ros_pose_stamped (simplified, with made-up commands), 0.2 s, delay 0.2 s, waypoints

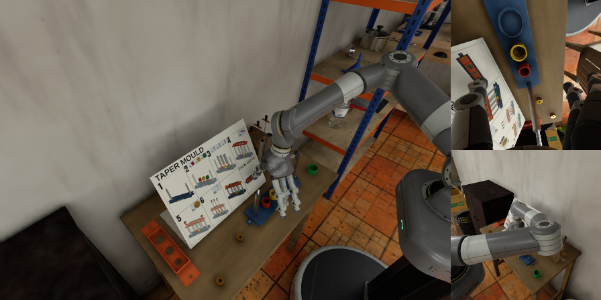R 527 9 106, 4 19 -98, -79 61 9, 152, tips 0 -91 177, 30 118 162, 0 89 178, -30 119 162. Base. Camera 449 552 822, 30 -65 -69, -91 -41 -1
pose: {position: {x: 0.5271, y: 0.0093, z: 0.1058}, orientation: {x: -0.435, y: 0.895, z: 0.078, w: 0.059}}
gripper: {position: 0.1523}
thumb: {thumb_x: 0.0000, thumb_y: -0.0908, thumb_z: 0.1766}
index: {index_x: 0.0303, index_y: 0.1184, index_z: 0.1619}
middle: {middle_x: 0.0000, middle_y: 0.0893, middle_z: 0.1781}
ring: {ring_x: -0.0303, ring_y: 0.1185, ring_z: 0.1617}
base: {forward: 0.0000, left: 0.0000, turn_left: 0.000}

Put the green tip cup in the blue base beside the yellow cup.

pose: {position: {x: 0.5216, y: -0.0062, z: 0.1447}, orientation: {x: -0.436, y: 0.895, z: 0.074, w: 0.064}}
gripper: {position: 0.1316}
thumb: {thumb_x: 0.0000, thumb_y: -0.0784, thumb_z: 0.1760}
index: {index_x: 0.0303, index_y: 0.1246, index_z: 0.1570}
middle: {middle_x: 0.0000, middle_y: 0.0745, middle_z: 0.1778}
ring: {ring_x: -0.0303, ring_y: 0.1243, ring_z: 0.1564}
